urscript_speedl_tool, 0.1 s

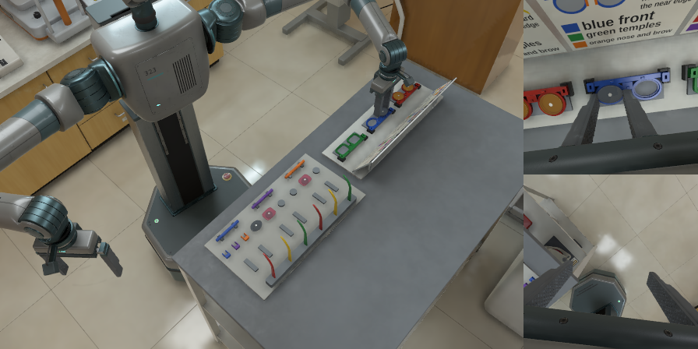R -489 1050 480, 0 100 0, -100 0 6, 128. L 348 1282 1181, 0 100 0, -69 0 -72, 41. Base. Camera 1316, -5 81 58, 100 7 0

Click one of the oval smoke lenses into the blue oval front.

speedl(in_tool([0.000, 0.000, 0.000, 0.00, 0.00, 0.00]), a=5) # right
rq_move(0) # right
speedl(in_tool([0.000, 0.000, 0.000, 0.00, 0.00, 0.00]), a=5) # left
rq_move(154) # left
set_base([0.000, 0.000, 0.00])
